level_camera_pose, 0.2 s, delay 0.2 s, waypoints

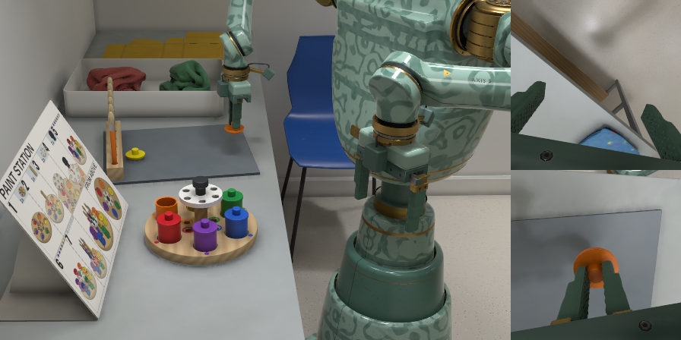R -43 738 1747, -2 100 0, 33 1 -94, 16. L 216 571 1014, -1 100 0, 54 0 -84, 110. Base. Camera 843, 1 45 89, 100 -1 0
R489684687498600500533501406016 L554643503499600500554500416110 B500500500

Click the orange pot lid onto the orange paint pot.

R481676665499600499553500415008 L554643503500600500554500416110
